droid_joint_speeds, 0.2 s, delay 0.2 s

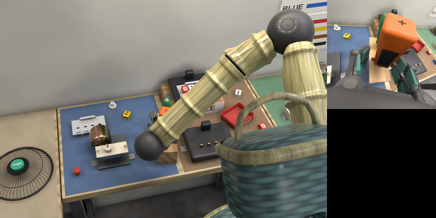R joints 122 11 56 125 68 91 143, 649 -6 989, 67 -41 -61, -52 -86 0, 68. Torso joints 617. Camera -137 248 1950, 66 -21 -72, -29 -96 1

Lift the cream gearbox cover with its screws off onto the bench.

[0.12, -0.01, 0.19, 0.17, 0.12, -0.09, -0.33, 0.42, 0.000]
